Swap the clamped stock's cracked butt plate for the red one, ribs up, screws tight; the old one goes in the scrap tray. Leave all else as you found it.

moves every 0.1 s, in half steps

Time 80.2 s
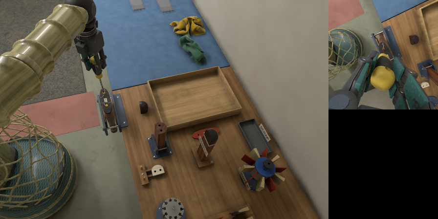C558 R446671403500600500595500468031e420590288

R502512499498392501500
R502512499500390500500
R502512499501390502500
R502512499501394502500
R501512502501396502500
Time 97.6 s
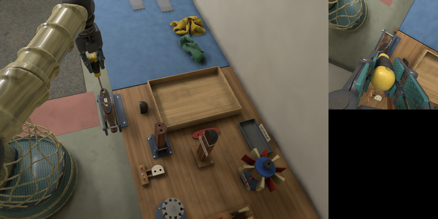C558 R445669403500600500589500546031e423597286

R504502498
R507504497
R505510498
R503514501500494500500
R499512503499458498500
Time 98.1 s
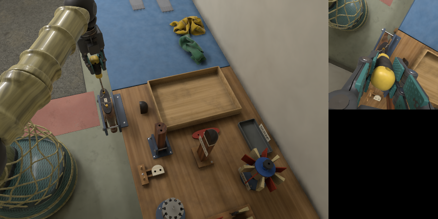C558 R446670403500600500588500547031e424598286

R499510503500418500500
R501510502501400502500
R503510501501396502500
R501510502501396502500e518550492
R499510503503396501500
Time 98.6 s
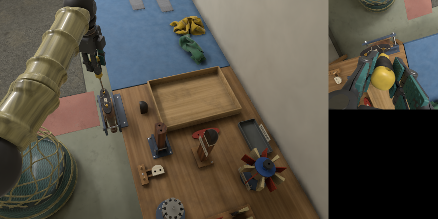C558 R446670403500600499520501598031e428607285

R501510502503394501500
R501510502501394502500
R499510503501398502500
R499510503503430501500
R499510503503472501500
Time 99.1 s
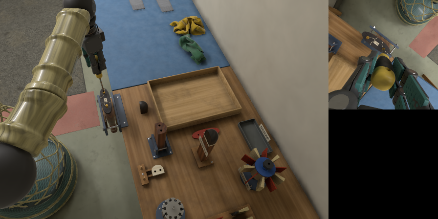C558 R446670403501600499438502578031e430614285

hold
R501510502
R501508502
R500500500
R498488501503502501500
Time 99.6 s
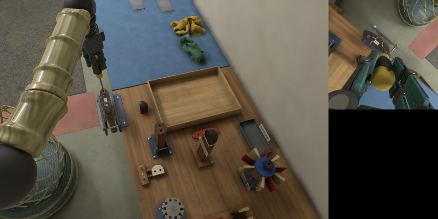C558 R447670403501600499436501577031e430615284

R499484503503534501500e497492497
R499488503503576501500
R500498500500598500500
R500500500500602500500
R498500501500602500500
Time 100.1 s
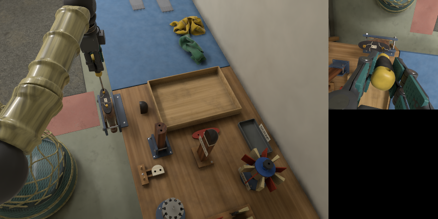C558 R447668403500600500488500599031e428608285

R498500501500602500500
R500500500500602500500e486466504
R501500502502604499500
R501500502501606497500
R500498500500608500500
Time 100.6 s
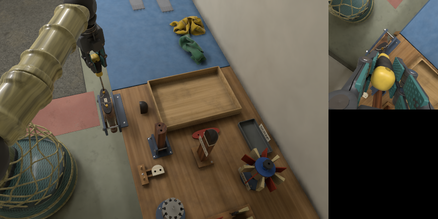C558 R447669403500600500582500557031e424598286

R498498501500608500500
R500500500500608500500e481460511
R500500500502608499500
R500500500502608499500
R501500502499608498500
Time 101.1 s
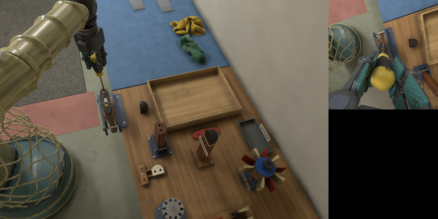C558 R447669403500600500595500469031e418586289

R501500502499608498500
R501498502500610500500
R500498500500610500500
R499500498499612498500
R500500500499614498500
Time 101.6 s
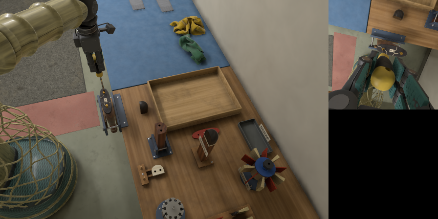C558 R447669403500600500511500401031e409571297

R499498503501614497500
R500498500501616497500
R499498498500618500500
R500498500500614500500
R501498502500574500500
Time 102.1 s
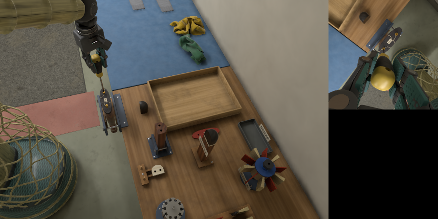C558 R447669403500600500423500436031e396556309

hold
R499500498500504500500
hold
hold
hold
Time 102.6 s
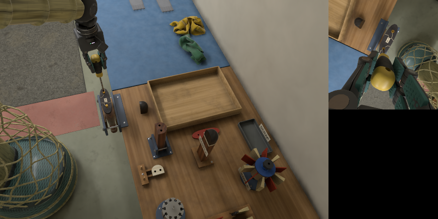C558 R447669403500600500411500455031e395554311

hold
R500502500
R500506500
R498512501
R498514501500492500500
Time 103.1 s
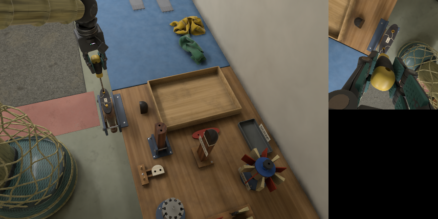C558 R447670404500600500411500455031e395554312

R500514500500450500500
R500514500501406502500
R502512499501386502500
R501512497501380502500
R499512498501382502500
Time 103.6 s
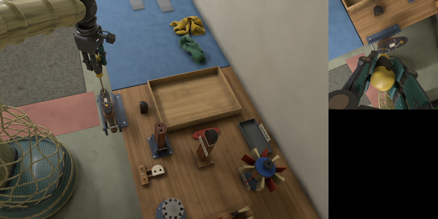C558 R447670404501600499471500404031e405566301

R499512498501384502500
R501510497499386503500
R501510497499386503500
R501510497499388503500
R502510499499390503500
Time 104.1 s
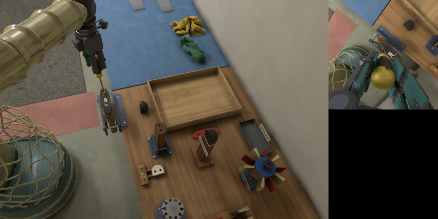C558 R446670403500600500570500428031e416581292

R502510499500390500500
R502510499500390500500
R502510499500390500500
R502510499500390500500
R502510499500392500500
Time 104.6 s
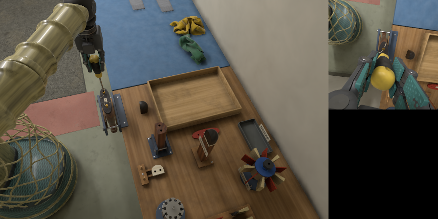C558 R446670403500600499597500523031e422594288

R502510499501392502500
R502510499503390501500
R503510501503392501500
R501510502501394502500
R501510502501396502500
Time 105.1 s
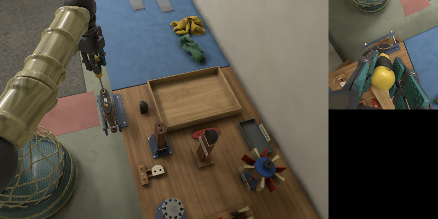C558 R446670403500600499542501591031e427605286

R501510502503396501500
R501508502503396501500
R501508502503396501500e516550491
R501508502501406502500
R501508502503442501500
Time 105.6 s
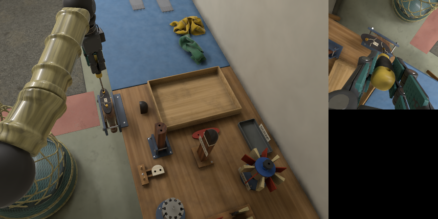C558 R446670403501600499450502586031e430614285

hold
R498510501503496501500
hold
R501506502
R501496502
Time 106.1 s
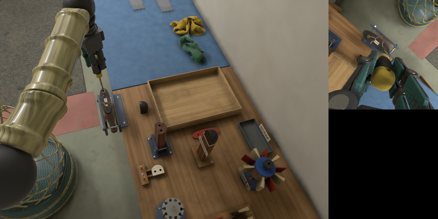C558 R446670403501600499436502577031e430615285

R501486502501510502500
R499484503503548501500
R498492501503584501500
R500500500500600500500
R500500500500602500500
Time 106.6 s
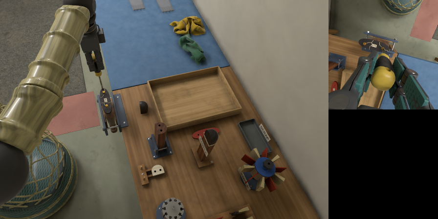C558 R447668403500600500484500599031e428609285

R500500500500602500500e488468503
R500498500502602499500
R500500500502604499500
R501500502499606498500
R499500503500606500500
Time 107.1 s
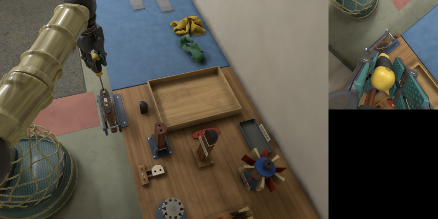C558 R447668403500600500573500568031e424598286

R499500503500608500500
R500500500502608499500
R502498499501608497500e478460510
R500498500500608500500
R500500500500608500500
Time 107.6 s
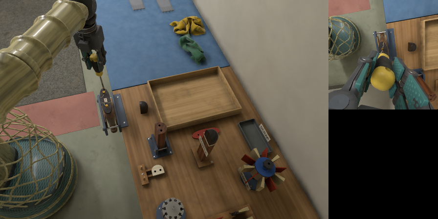C558 R447668403500600500596500473031e418587289

R500500500500606500500
R498500501499608498500
R501498502499610498500
R501498502502612499500
R500500500502614499500
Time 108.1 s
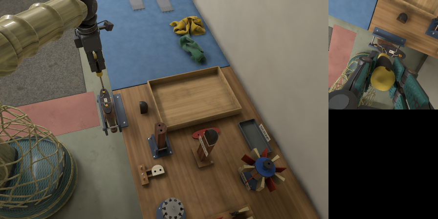C558 R447668404500600500526500403031e410573296

R499500498499614498500
R498498501499614498500
R499498503500616500500
R500500500500618500500
R500500500499604498500
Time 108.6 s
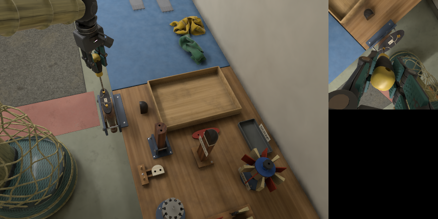C558 R447669404500600500426500433031e398557308

R500498500499560498500
hold
hold
hold
hold
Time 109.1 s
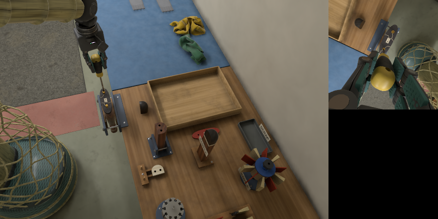C558 R447668403500600500411500455031e394554312

R497502503500500500500
R495506502
R496512502
R498514501500492500500
R498512501501450502500
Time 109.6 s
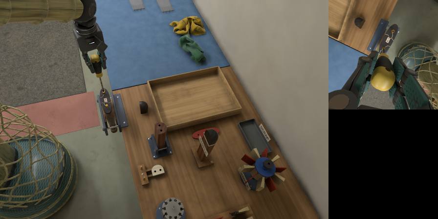C558 R446669404501600499412501453031e394554313

R500512500501406502500
R503512497502384504500
R503512497502380504500
R500512500501382502500
R500512500501384502500e543560460
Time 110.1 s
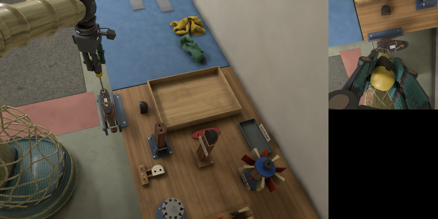C558 R446669404501600499493499400031e407568299

R500512500501386502500
R501510497502386504500
R501510497502388504500
R501510497501390502500
R502510499501390502500
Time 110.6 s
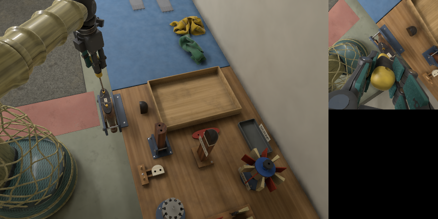C558 R446669403500600499583499444031e416583291

R502510499501390502500
R502510499501390502500
R502510499501390502500
R500510500503392501500
R500510500503392501500
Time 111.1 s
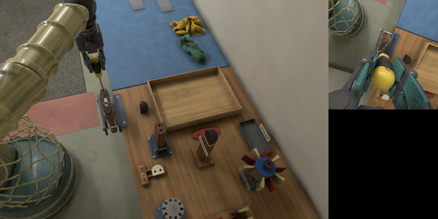C558 R446669403500600499591500542031e423595287

R500510500501390502500
R501510502501392502500
R501510502501394502500
R501510502503396501500
R501510502503396501500
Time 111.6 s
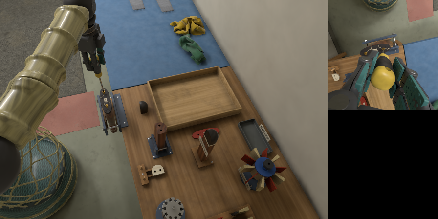C558 R446669403501600498524501597031e427605286

R501510502503396503500
R501508502502396504500e517552490
R501508502503404503500e514546492
R500508500503442503500e507528492
R498510501503480501500
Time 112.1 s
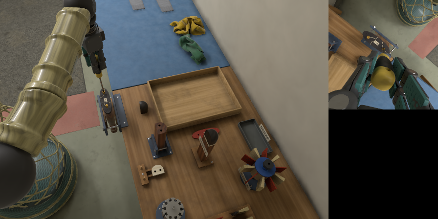C558 R447669403501600499437501578031e430614285

hold
hold
R501496502
R501486502503506503500
R499484503503544501500
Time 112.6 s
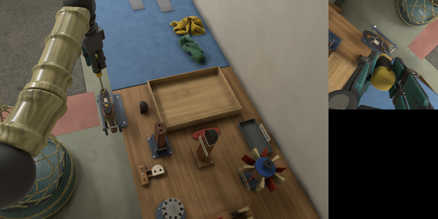C558 R447668403500600500437500578031e430614284

R498492501500582500500
R500498500500598500500
R500500500502602499500
R500500500502604499500e487468501
R498500501500604500500
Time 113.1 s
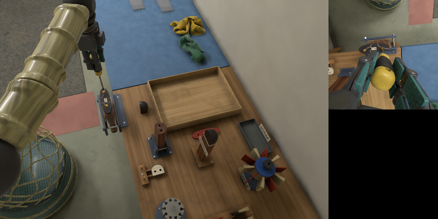C558 R447667403500600500521500598031e427604285

R500500500500602500500
R501500502500604500500
R499500503500606500500
R501500502501608497500
R500498500501608497500
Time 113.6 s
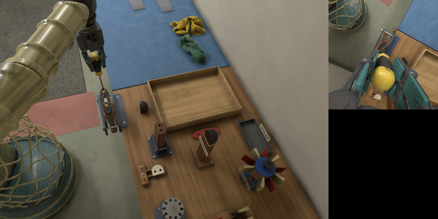C558 R447668403500600500593500536031e422593287

R500498500500608500500
R500500500500608500500e478460514
R501500502502608499500
R498500501502608499500
R498498501500608500500
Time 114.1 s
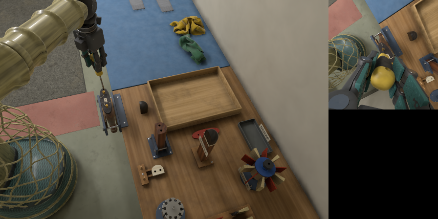C558 R447668404500600500579500439031e415581291

R500498500499610498500
R501500502499612498500
R501500502500612500500
R500500500500612500500
R500498500499616498500
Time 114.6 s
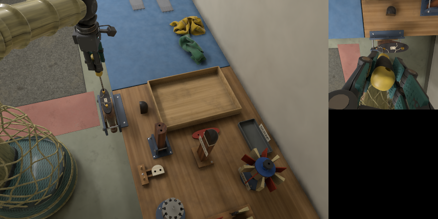C558 R447668404500600500486500401031e405566300

R498498501499618498500
R498498501499618498500
R500500500499606498500
R502498499500564500500
hold
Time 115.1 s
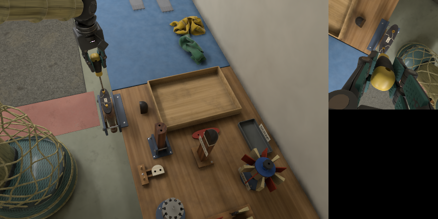C558 R447668404500600500411500454031e393553313

R501500497500502500500
hold
hold
R498502501
R500506500
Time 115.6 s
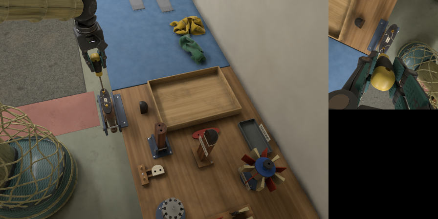C558 R447668404500600500411500455031e393553313

R502512499
R500514500500490500500
R498512501500446500500
R497512499500402500500
R501512497502384504500
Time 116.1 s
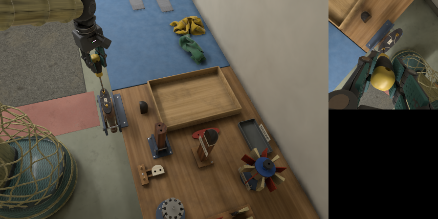C558 R447669404501600499434500425031e398558308

R501512497502380504500e556564444
R500512500501382502500
R498512501498384501500
R500510500499384503500
R501510497500386504500
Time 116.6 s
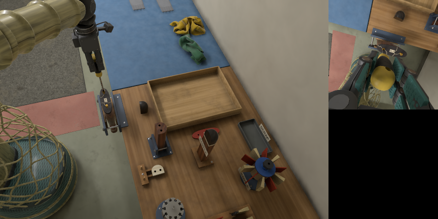C558 R446669404501600499537499407031e411573296

R501510497501388502500
R499510498501390502500
R500510500500390500500
R500510500498390501500
R500510500500390500500
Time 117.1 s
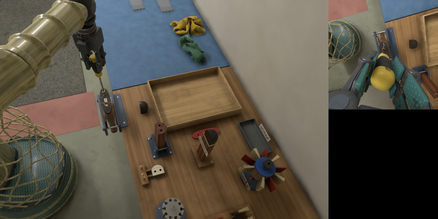C558 R446669403500600500597500474031e419587289

R500510500501390502500
R500510500501390502500
R501510502501392502500
R501510502501392502500
R501510502501392502500
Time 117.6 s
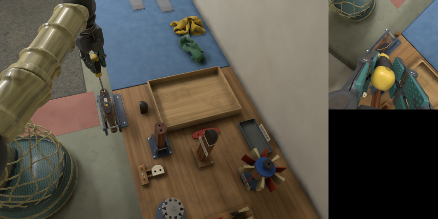C558 R446669403500600499566501575031e425599286

R501510502503394501500
R501510502503396501500
R501508502503396501500
R501508502503394501500
R499508503503394501500e516550493
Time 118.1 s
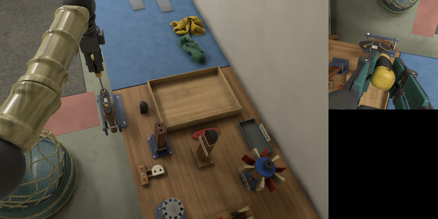C558 R446669403501600499474502596031e428608285

R499508503503408501500
R499508503503448503500
R501508502503482503500
hold
hold
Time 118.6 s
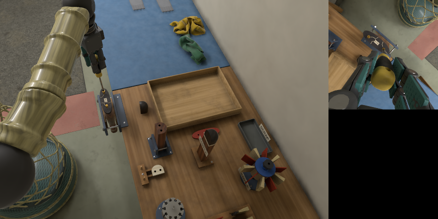C558 R446669403501600499436502577031e430613285

R499496503
R499486503503508501500
R497484503503544501500
R499492503503582501500
R500500500500598500500
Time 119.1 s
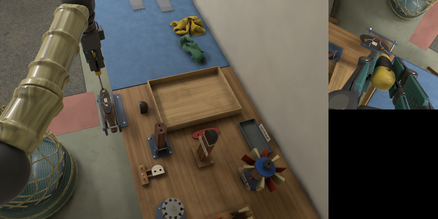C558 R446667403500600500464500593031e429610284

R500500500500602500500
R500500500500604500500
R499498503502606499500e486466504
R501498502501606497500
R500500500500606500500
